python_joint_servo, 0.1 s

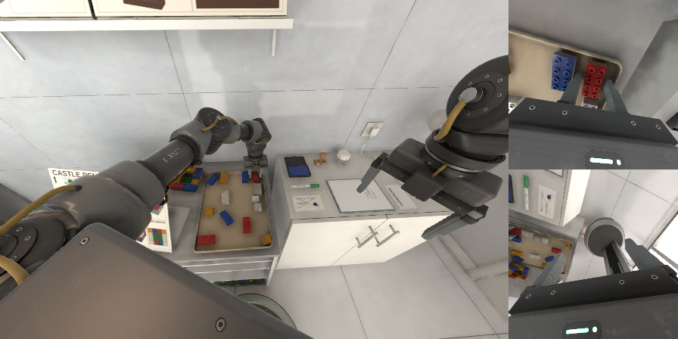R joints 135 24 -102 128 -68 36 -133, 381 -146 404, 0 0 -100, -51 -86 0, 110. L joints 83 10 -127 43 -57 22 -19, 658 253 28, 0 0 -100, 50 -87 0, 42. Torso joints 750. Base. Camera 124 31 686, 63 27 -73, 39 -92 0
right.servo_j([2.363, 0.421, -1.789, 2.238, -1.190, 0.635, -2.321])
right.gripper.move(0.110)
left.servo_j([1.456, 0.181, -2.215, 0.755, -1.000, 0.377, -0.326])
left.gripper.move(0.042)
torso.move(0.750)
base.move(0.000, 0.000, 0.000)

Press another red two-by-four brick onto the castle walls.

right.servo_j([2.364, 0.421, -1.789, 2.238, -1.190, 0.636, -2.321])
left.servo_j([1.439, 0.181, -2.183, 0.731, -1.020, 0.357, -0.355])
